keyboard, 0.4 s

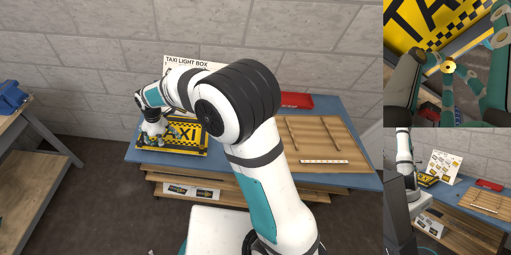R -145 685 448, -1 100 0, -18 0 -98, 21, tips 0 -18 146, 90 -29 145, 11 16 146, -10 16 146, -88 -28 145. Base. Head 8 53. Camera 796, 0 80 60, 100 0 0

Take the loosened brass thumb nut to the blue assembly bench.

> d82 f1 s12 e39 x15 thumb 0 1 -1 middle 0 -1 -1 ring 0 -1 0
